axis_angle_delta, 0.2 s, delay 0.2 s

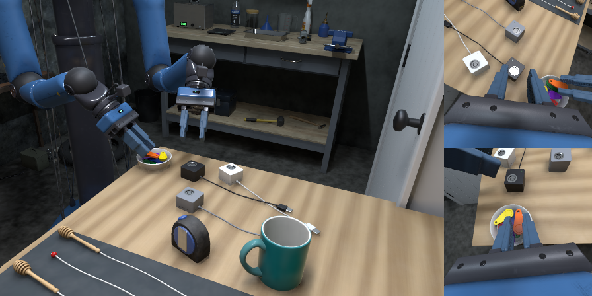R 554 67 52, 50 55 -67, 74 -67 0, 20. L 605 172 94, 63 -37 -68, -50 -86 0, 36. Camera 1348 -133 462, -79 41 -45, 44 90 5

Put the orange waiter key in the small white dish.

right position: 0.0 0.0 -0.6; rotation: 0.39 -0.25 -0.89 0.1; gripper: 3.5
left position: 0.0 0.0 0.0
